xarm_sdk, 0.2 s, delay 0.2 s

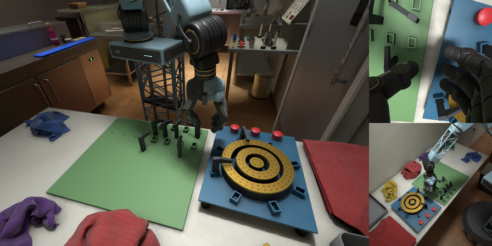R 416 562 162, -13 1 -99, -35 94 5, 34, tips 0 -30 176, 30 27 178, 0 27 178, -30 28 178. Camera 889 744 533, -70 -39 -60, -47 88 -3
arm.set_servo_cartesian([415.5, 561.9, 161.6, 177.0, -6.7, -159.2])
arm.set_gripper_position(191)
arm.move_thumb(0.0, -30.2, 175.9)
arm.move_index(30.3, 27.4, 177.9)
arm.move_middle(0.0, 27.3, 177.8)
arm.move_ring(-30.3, 27.5, 178.1)

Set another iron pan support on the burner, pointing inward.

arm.set_servo_cartesian([452.6, 463.9, 145.4, 177.7, -3.8, -169.3])
arm.set_gripper_position(190)
arm.move_index(30.3, 27.5, 177.8)
arm.move_middle(0.0, 26.9, 177.7)
arm.move_ring(-30.3, 28.0, 177.5)
